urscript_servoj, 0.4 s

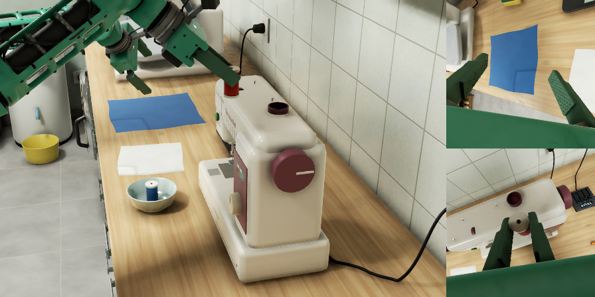R joints -24 -43 32 128 130 89 3, 406 -156 348, 74 -9 -66, -13 -99 -1, 26. L joints 15 -50 19 122 -10 -64 172, 313 410 191, 49 51 -71, -15 -76 -64, 104. Torso joints 571. Camera 152 -1121 689, 21 88 -43, 97 -23 0
servoj([-0.4230, -0.7423, 0.5557, 2.2369, 2.2705, 1.5559, 0.0456]) # right
rq_move(192) # right
servoj([0.2563, -0.8787, 0.3370, 2.1351, -0.1689, -1.1099, 3.0017]) # left
rq_move(0) # left
set_torso([0.571])

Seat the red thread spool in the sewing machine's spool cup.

servoj([-0.3458, -0.4955, 0.5997, 1.9858, 2.3074, 1.5757, -0.0397]) # right
rq_move(213) # right
servoj([0.2570, -0.8790, 0.3369, 2.1351, -0.1676, -1.1098, 3.0005]) # left
